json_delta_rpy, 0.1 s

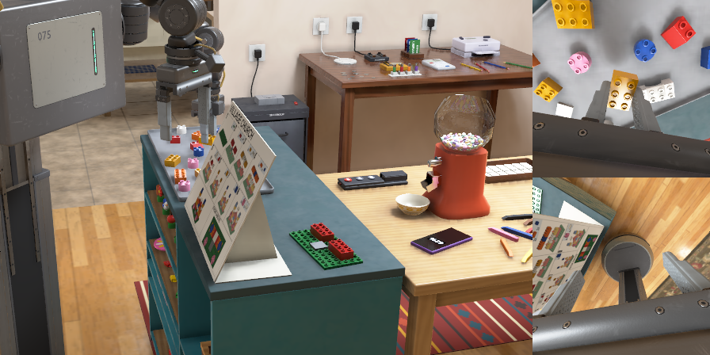R 455 -38 363, 0 0 -100, 0 -100 0, 110. L 36 647 77, -1 0 -100, -4 100 0, 30. Base. Camera 1295 -1184 803, -47 81 -36, 86 51 2

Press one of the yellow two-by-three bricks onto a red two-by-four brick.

{"left": {"position": {"x": 22.3, "y": -9.8, "z": 0.3}, "rotation": {"roll": -0.1, "pitch": 0.1, "yaw": -1.5}, "grip": 0.00}}
